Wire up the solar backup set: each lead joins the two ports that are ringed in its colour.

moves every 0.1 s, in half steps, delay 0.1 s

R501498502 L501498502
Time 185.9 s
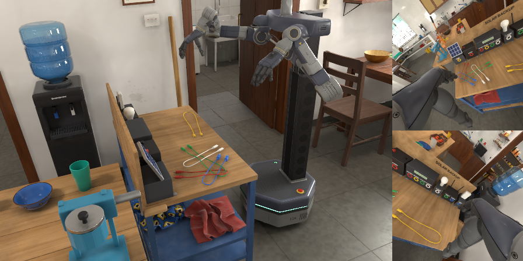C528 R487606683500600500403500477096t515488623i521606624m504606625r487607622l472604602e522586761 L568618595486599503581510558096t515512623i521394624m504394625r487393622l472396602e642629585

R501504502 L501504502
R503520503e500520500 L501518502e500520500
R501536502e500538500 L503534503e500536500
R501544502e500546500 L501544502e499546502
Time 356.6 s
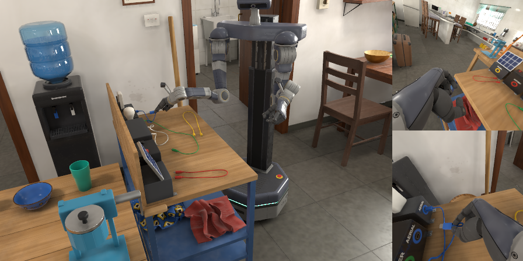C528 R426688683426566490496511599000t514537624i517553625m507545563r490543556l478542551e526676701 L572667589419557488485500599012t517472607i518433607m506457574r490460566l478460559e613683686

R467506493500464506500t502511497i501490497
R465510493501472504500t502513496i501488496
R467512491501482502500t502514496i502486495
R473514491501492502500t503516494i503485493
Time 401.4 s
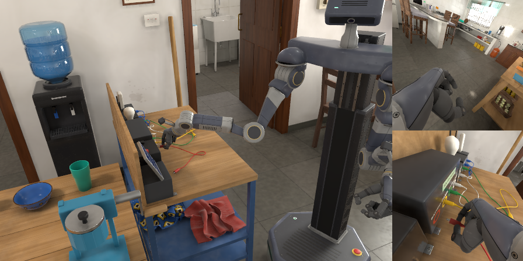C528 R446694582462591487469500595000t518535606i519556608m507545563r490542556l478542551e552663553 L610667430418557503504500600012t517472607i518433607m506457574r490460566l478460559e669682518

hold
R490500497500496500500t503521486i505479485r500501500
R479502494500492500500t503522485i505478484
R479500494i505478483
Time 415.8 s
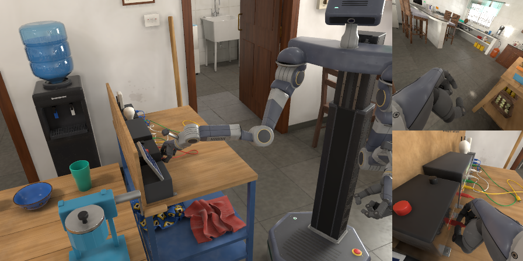C528 R447694553451586483467500594002t515535606i518558609m507545562r490543556l478541551e559663545 L610667430418557503504500600012t517472607i518433607m506457574r490460566l478460559e669682518

R505496503t500495500i499503499
R508482502t500492502i499508499m500499505r500498504l500500503
R512466503t501496501i499506500m500499506r500499503l500499503
R526450511m500498508r500498507l501498506
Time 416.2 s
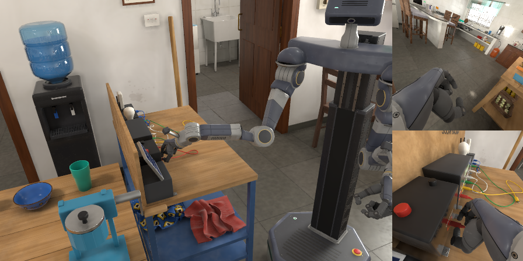C528 R448692553451586483467500594011t516528607i518564608m507545565r490542558l478541552e560664545 L610667430418557503504500600012t517472607i518433607m506457574r490460566l478460559e669682518

R540444523498496501500m499499507r500499504l500499504
R544460553492480506500l500500503
R542480583489464512500m500500503r500500502l500500502
R536492598486456515500m500500502r500500502
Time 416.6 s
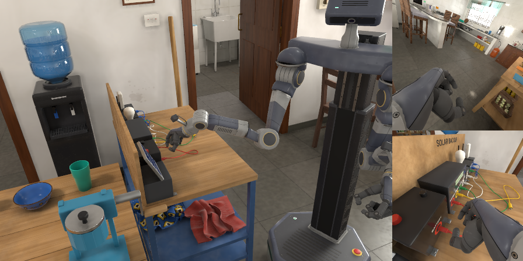C528 R456682561451583474457502590012t517528607i517566608m506543573r490540562l478540557e565668546 L610667430418557503504500600012t517472607i518433607m506457574r490460566l478460559e669682518

R528498598485454517500r500500502
R525500595485452519500r500500502l500500501
R525500593485452517500r500500502
R526500598488450515500
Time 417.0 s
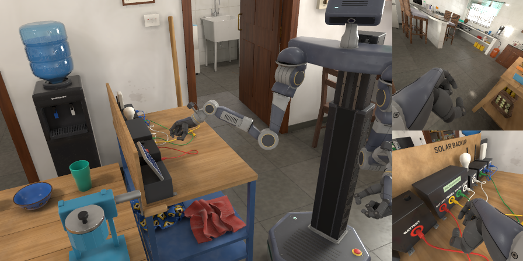C528 R463682582455573449428504570012t517528606i517566608m506543574r490540565l478540559e571676560 L610667430418557503504500600012t517472607i518433607m506457574r490460566l478460559e669682518

R527500600492448514500l501499501
R526498600499446510500
R524496599509446506500
R524496597517450505500
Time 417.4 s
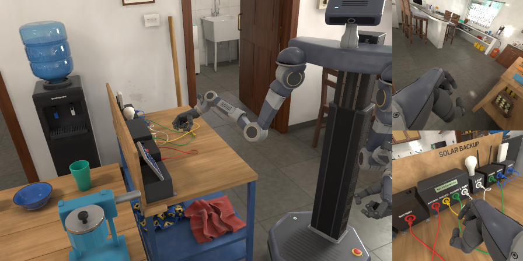C528 R468682603473568432407500536012t517528606i517566608m506543574r490540566l479539560e559674574 L610667430418557503504500600012t517472607i518433607m506457574r490460566l478460559e669682518

R525496593524452502500
R524496589527454499500
R523496585529456499500
R523500576527460499500
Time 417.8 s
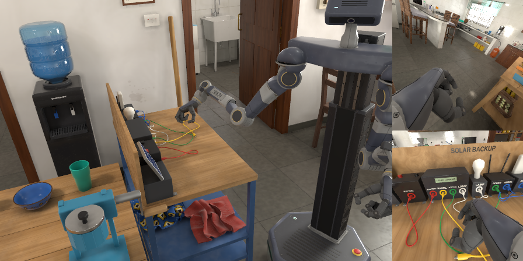C528 R474682623497579439400496500012t517528606i517566608m506543574r490540566l479539560e546663594 L610667430418557503504500600012t517472607i518433607m506457574r490460566l478460559e669682518

R522506566523464498500
R520516551519470499500
R518526536516474500500
R514532518510484501500
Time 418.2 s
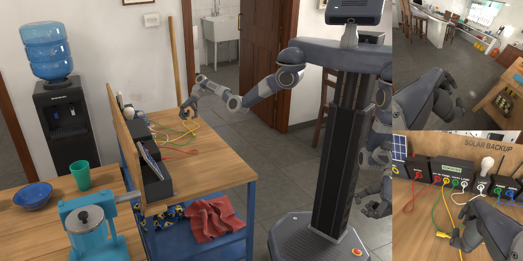C528 R479685637512588454404499473012t517528606i517566608m506543574r490540566l479539560e543654610 L610667430418557503504500600012t517472607i518433607m506457574r490460566l478460559e669682518

R510532503506492500500
R505522497
R503506497
R502498499
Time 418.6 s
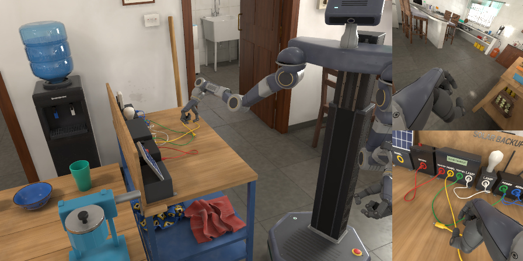C528 R480691638515590459405500467012t517528606i517566608m506543574r490540566l479539560e544653613 L610667430418557503504500600012t517472607i518433607m506457574r490460566l478460559e669683517

hold
hold
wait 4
R509512482
R516528463
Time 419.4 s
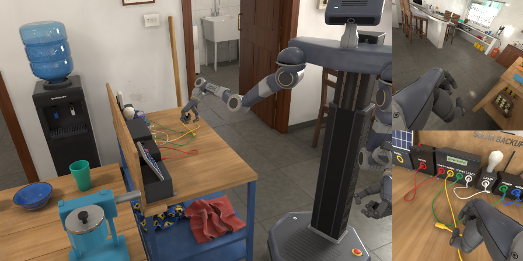C528 R480691638514590459405500468012t517528606i517566608m506543574r490540566l479539560e544653612 L610667430418557503504500600012t517472607i518433607m506457574r490460566l478460559e669682518

R518538455500498500500
R517540457
R514540471
R512534487
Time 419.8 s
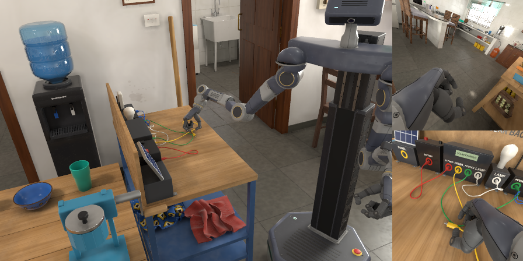C528 R484700629515590459406500467012t517528606i517566608m506543574r490540566l479539560e548661605 L610667430418557503504500600012t517472607i518433607m506457574r490460566l478460559e669683518

R511520497500498500500
R512508501500496500500
R515500504500494500500
R517500507499492502500
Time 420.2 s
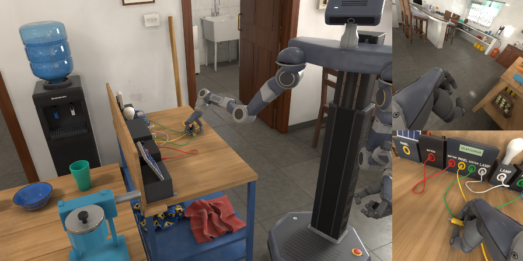C528 R486704628516590459406500465012t517528606i517566608m506543574r490540566l479539560e550664603 L610667430418557503504500600012t517472607i518433607m506457574r490460566l478460559e669682518

R517500507499492502500
R515500504500492500500
R514502504500492500500
R512504503500492500500
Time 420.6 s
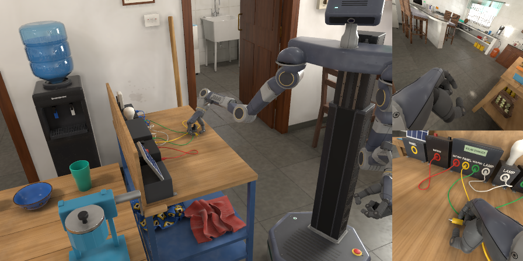C528 R489705629518590460409500459012t517528606i517566608m506543574r490540566l479539560e550664605 L610667430418557503504500600012t517472607i518433607m506457574r490460566l478460559e669682518

R506504502
R502502501
hold
hold
R498500499500488500500t500505500i501495500
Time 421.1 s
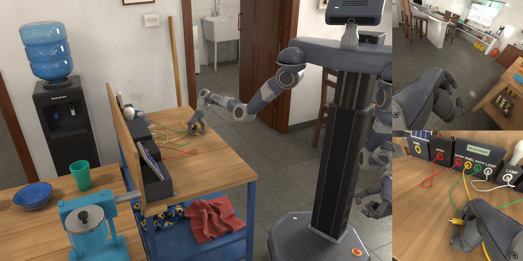C528 R490705630519590460410500457012t517528606i517566608m506543574r490540566l479539560e550663606 L610667430418557503504500600012t517472607i518433607m506457574r490460566l478460559e669682518

R496500501500478500500
R498500501500484500500i501495500
Ri500495500
Rt500501500i500495500
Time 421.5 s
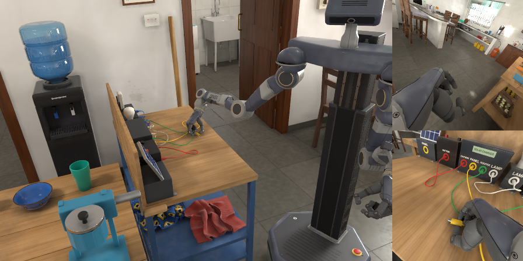C528 R489705630523590463415500447006t518532606i518562608m506543574r490540566l479539560e548659609 L610667430418557503504500600012t517472607i518433607m506457574r490460566l478460559e669682518

Rt500501500i500495500
Rt500503500i501494500
R504498499i500499499
R505484497t501507496i502492495m500500499r500500499l500500499
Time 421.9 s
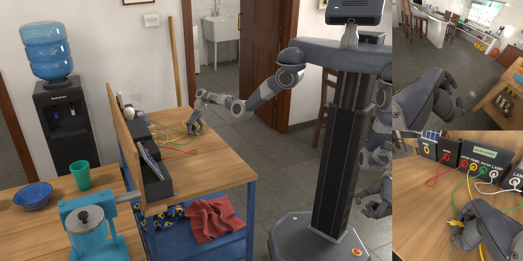C528 R489705630523590463415500447002t518533607i518559609m506543574r490540566l479539560e548659609 L610667430418557503504500600012t517472607i518433607m506457574r490460566l478460559e669682518

R504466493500504500500t502515491i503485490m500500497r500500497l500500497
R504444476500510500500t502516490i503483490l501500497
R507432456500518500500t501511494i502489494m500500497r500500497
R510434432500530500500t501510495i502490495m500500497r500500497l501501497
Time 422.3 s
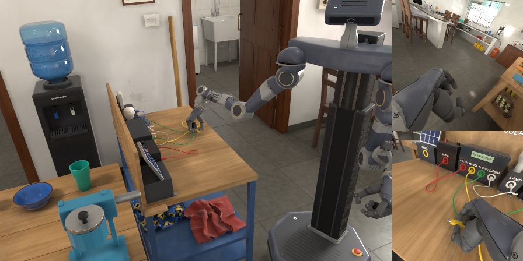C528 R489699628522590462413500450000t518535606i519557607m506543572r490540564l479539557e548661606 L610667430418557503504500600012t517472607i518433607m506457574r490460566l478460559e669683518

R513440412500538500500t501512493i501488493m500500497
R515446396500544500500t502515491i499486491m500500497r500500497
R516448384500550500500t503517490i501484490m500500497r500500497l500500498e560548404
R517450378500552500500t503519488i504482488m500500497l500500498
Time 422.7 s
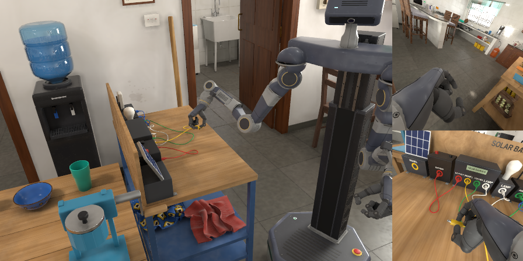C528 R491685609510590459403500476000t517535606i519556607m506543568r491540561l479540555e556672588 L610667430418557503504500600012t517472607i518433607m506457574r490460566l478460559e669683518

R517452378500554500500t503520487i504481487m500500497r500501497l500500498
R512460377498556499500l500501498
R506468375498556499500m500501498r499501498
R495482379500556500500r499501499
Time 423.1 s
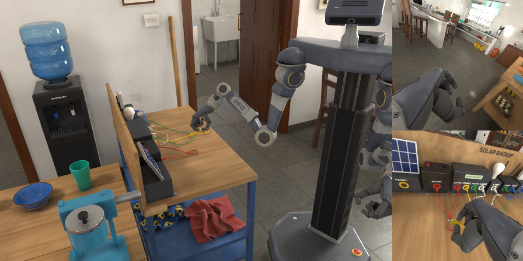C528 R493676582493591459401500517000t518535606i519556607m506543564r491541557l479540552e574680573 L610667430418557503504500600012t517472607i518433607m506457574r490460566l478460559e669683517

R485498384500558500500
R477514391498558499500m500501499r500502499l500501499
R470528395498558499500
R465534398500558500500
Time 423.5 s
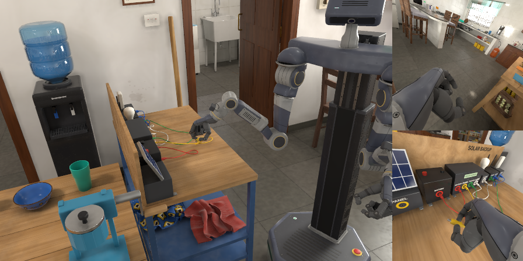C528 R490675556477591465418501557000t518536606i519556607m506544563r490542556l479541551e581681568 L610667430418557503504500600012t517472607i518433607m506457574r490460566l478460559e669683517

R464534400502558501500
R462536407500554500500
R460538415500548500500
R460538432500538500500
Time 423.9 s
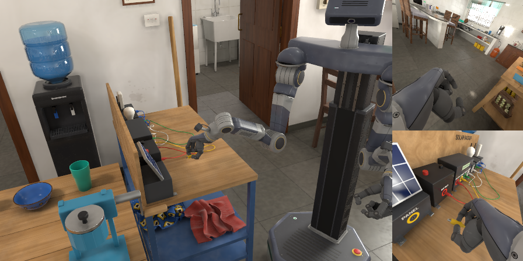C528 R481684534465591479449500586000t518536606i519556607m506545563r490543556l478542550e574675554 L610667430418557503504500600012t517472607i518433607m506457574r490460566l478460559e669683518

R464538449500526500500
R467534467500516500500
R474528481
R484518492498502499500t502519488
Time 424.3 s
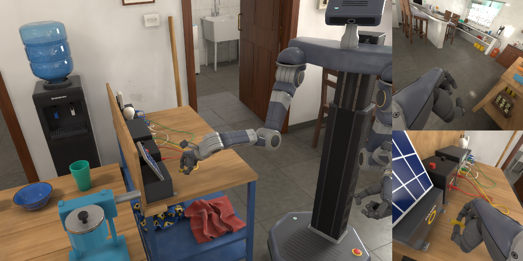C528 R472692522461591488468499595000t518536606i519556607m506545563r490543556l478542550e565666543 L610667430418557503504500600012t517472607i518433607m506457574r490460566l478460559e669683518

Rt501515491i503485490
Rt501510494i502489494m500501499r499501499l500501499
Rt501508495i502491495l500501500
Ri501491495
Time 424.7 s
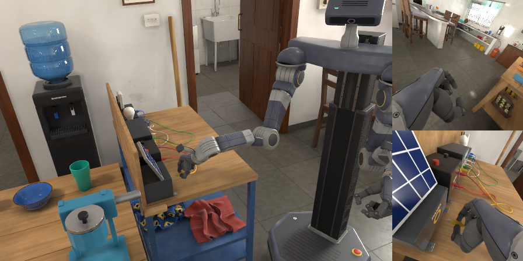C528 R470694521461591487469500595001t518535606i519556607m506545562r490543556l478542550e563664542 L610667430418557503504500600012t517472607i518433607m506457574r490460566l478460559e669683518

Rm500499500l500499501
hold
R501500502
hold
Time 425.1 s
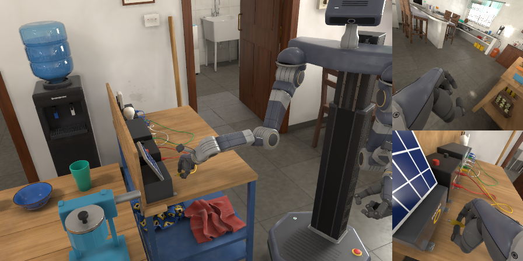C528 R470694521461591487469500595001t518535606i519556607m506545562r489544555l478542551e563665542 L610667430418557503504500600012t517472607i518433607m506457574r490460566l478460559e669683518

hold
R484500498500498500500
R470502494500496500500t501511494i502490494m500500501r500500501
R472500495
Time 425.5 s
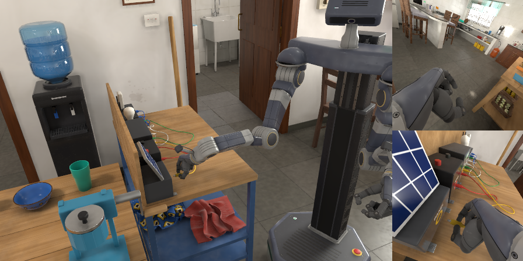C528 R468695520462591487468500595001t518535606i519556607m506545562r489544555l477542551e562664542 L610667430418557503504500600012t517472607i518433607m506457574r490460566l478460559e669683518

R483498495i502489494
R490498497
R492498498
R494498498
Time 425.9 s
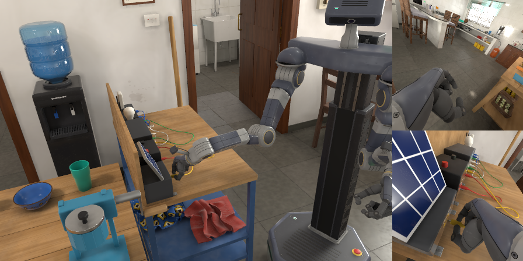C528 R464695519462591487468500595001t518535606i519556607m506545563r489544556l478542551e559661541 L610667430418557503504500600012t517472607i518433607m506457574r490460566l478460559e669683518

R496498499
R496496499
R494496498t501514493i503487492
Rt502516491i503485490
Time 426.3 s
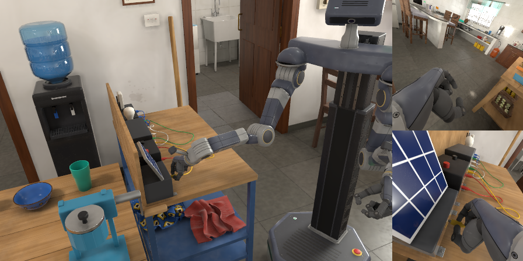C528 R463695519462591487468500595001t518535606i519556607m506545563r489544556l478542551e558659540 L610667430418557503504500600012t517472607i518433607m506457574r490460566l478460559e669683518

Rt503518489i504483488
Rt503521487i504481486
Rt504523485i505479484
Rt504524484i505478483
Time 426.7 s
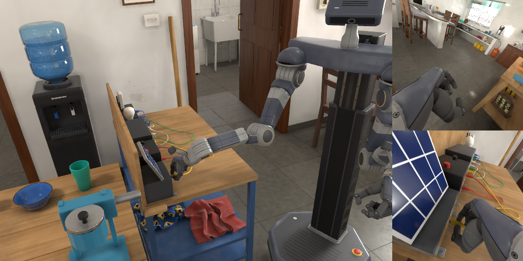C528 R462695518462591487468500595001t517535606i519556607m506545563r489544556l478542551e557659540 L610667430418557503504500600012t517472607i518433607m506457574r490460566l478460559e669683518

R497496497
R493494496
R491492496
R489492495
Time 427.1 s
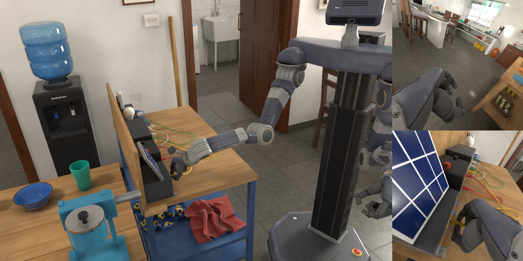C528 R462695518462592487468500595000t517536606i519557608m506545563r489544556l478542551e557658540 L610667430418557503504500600012t517472607i518433607m506457574r490460566l478460559e669683518

R487492493
R487492493
R488492491
R486490490
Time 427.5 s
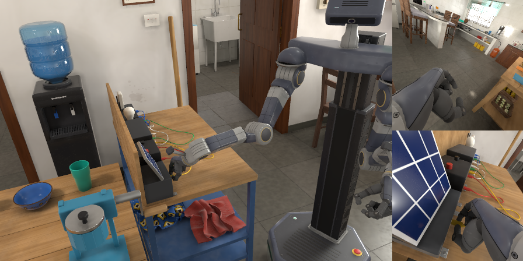C528 R461695518463592487468500595000t516536606i518557608m506545563r489544556l478542551e555657539 L610667430418557503504500600012t517472607i518433607m506457574r490460566l478460559e669683517

R484488490499498504500
hold
R487490493
R493492496
